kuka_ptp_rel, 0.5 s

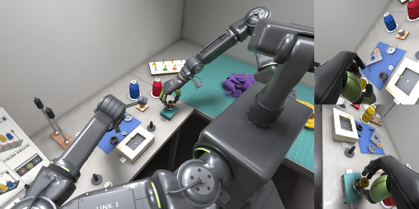R joints 123 42 -143 120 91 -17 11, 414 -124 90, -1 -1 -100, 51 86 -1, 30, tips 15 24 124, 24 69 125, 6 69 125, -10 40 66, -21 39 60. L joints 104 66 -95 132 -110 69 -126, 417 196 190, 0 1 -100, -95 30 0, 25, tips 17 -20 106, 17 -75 107, 6 -44 74, -10 -40 66, -21 -39 60. Torso joints 362. Base. Camera -17 401 782, 49 -49 -73, -69 -72 2

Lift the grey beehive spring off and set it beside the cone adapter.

R: PTP_REL {A1 0.26, A2 0.20, A3 -0.05, A4 0.31, A5 -0.12, A6 -0.15, A7 0.14}
R: GRIP(4.3)
R: SET_thumb({thumb_x 1.1, thumb_y 14.9, thumb_z -3.6})
R: SET_index({index_x -0.4, index_y -7.3, index_z -1.6})
R: SET_middle({middle_x 0.0, middle_y -7.1, middle_z -2.0})
R: SET_ring({ring_x -0.4, ring_y -0.1, ring_z -2.9})
R: SET_little({little_x -0.1, little_y 0.1, little_z -2.0})
L: GRIP(24.5)
